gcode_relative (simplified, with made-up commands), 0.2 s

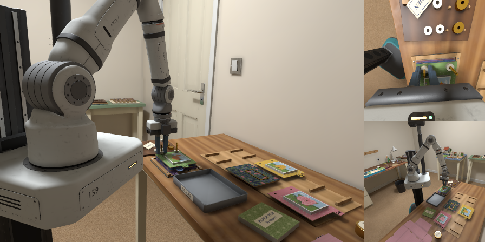R 129 403 47, 0 0 -100, 67 74 0, 19. Base. Camera 477 -403 363, -31 93 -22, 94 32 4

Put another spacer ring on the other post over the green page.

G91 G1 X-0.1 Y0.0 Z-3.5 A0.0 B0.0 C0.0 S10.9
